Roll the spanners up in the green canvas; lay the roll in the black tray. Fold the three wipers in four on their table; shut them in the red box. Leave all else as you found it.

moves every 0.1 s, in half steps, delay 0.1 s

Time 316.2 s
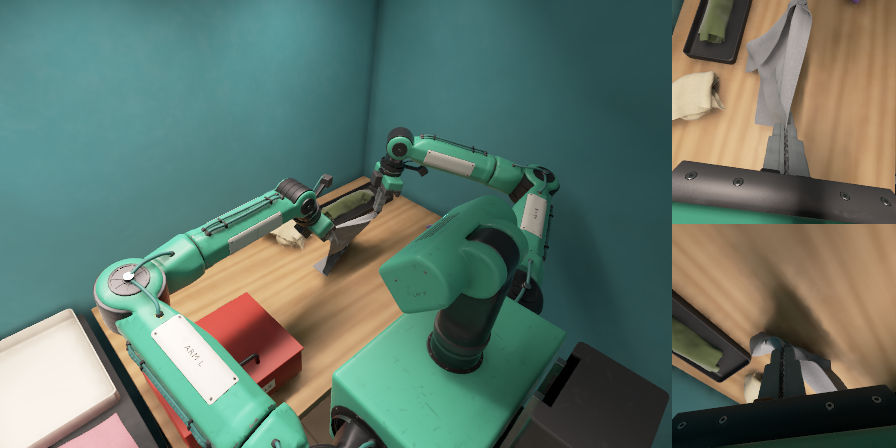C537 R543670488482598499526504403003e641633470 L506668451531584544568513428002e426619357

R533552447499486493500 L537556442506500505500
R531550451499488493500 L535552446505500507500e499494497
R531548451501486494500 L533550447505502507500
R531546451500486496500 L533548447505502507500
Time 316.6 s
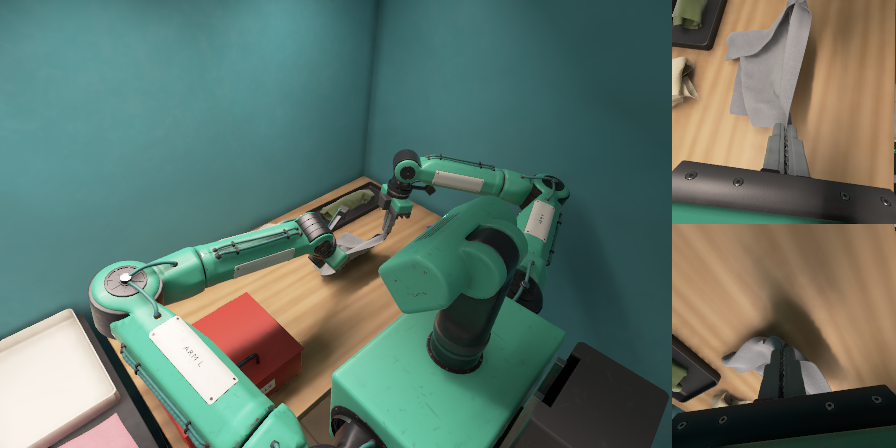C537 R550681477487599497536502407003e648637466 L514680439527583548567520428002e426618356

R529542454500488496500 L531548451506500505500
R528542456500488496500 L533546451506500505500
R527540458500488496500 L532544453506500505500
R527538458500488496500 L531542455506500505500
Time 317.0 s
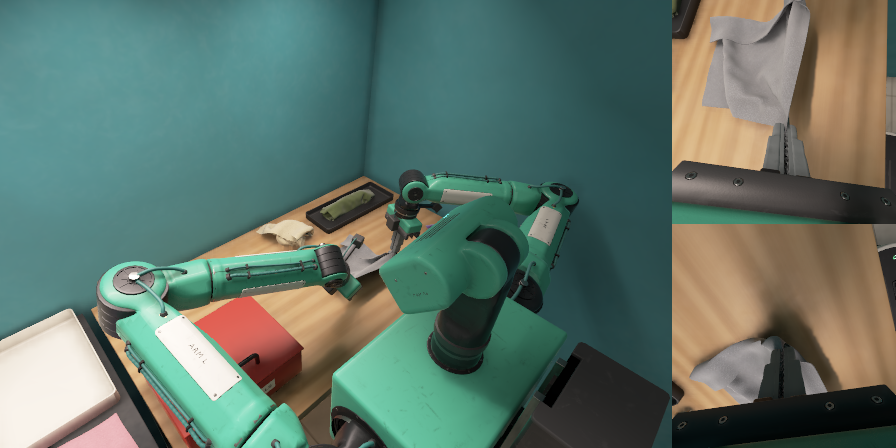C537 R556691468490599496544501410003e653641463 L520690429524582552566526429002e427622359

R527536460500488496500 L527540458505500507500e514518522
R525532463500490496500 L526536461504500506500
R524528465500492496500 L525532463505500504500
R523528467501494498500 L525530463
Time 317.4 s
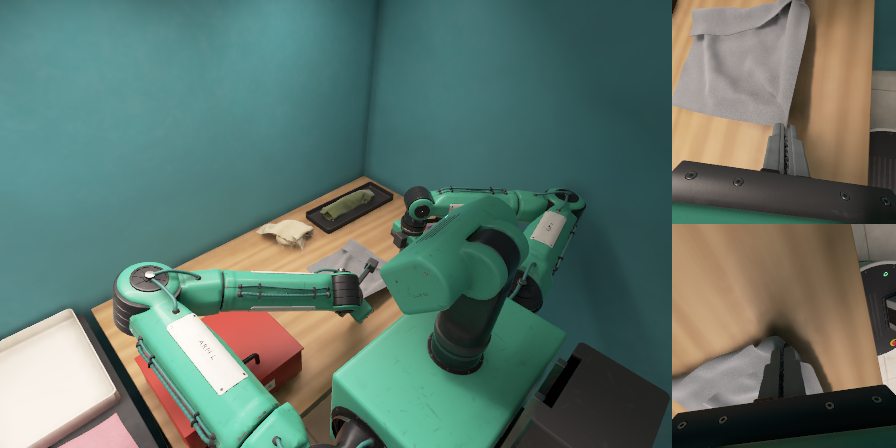C537 R561698460494600496551500414003e657643460 L526698421521581555565531430002e430627363

R520526468501494498500 L524528465503500504500
R519522469 L522524469
R516516477499496497500 L517518475501500503500
R512510484499494497522 L511512483502500501500
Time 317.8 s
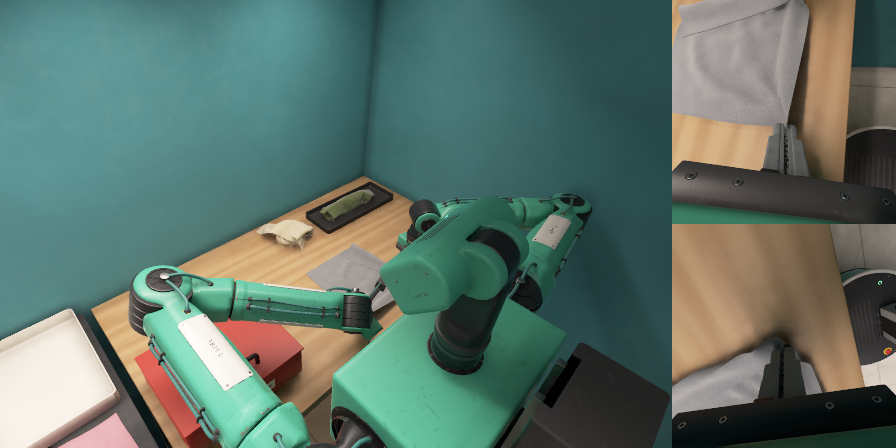C537 R565703454495600495553499416003e660645457 L531704415519580556564533431002e432632368

L505504489502500501500
R503502495
L501498498
hold
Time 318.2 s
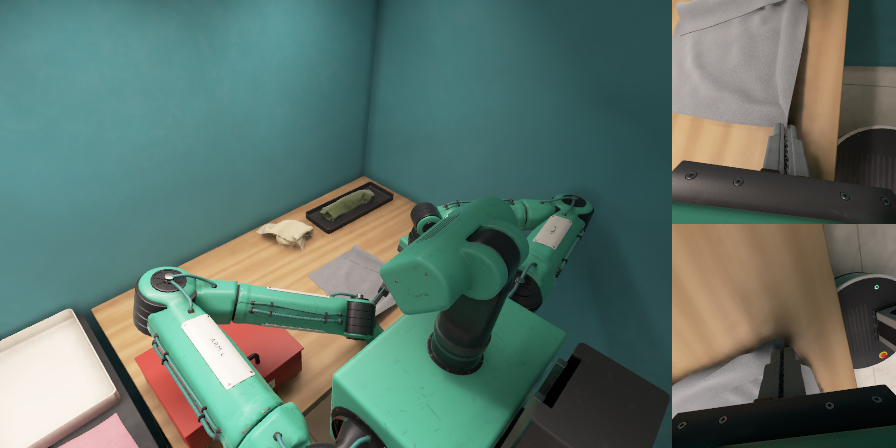C537 R566704453495600495555499417003e661645457 L531704414519580557564533431002e433633368

R499500497
hold
hold
hold
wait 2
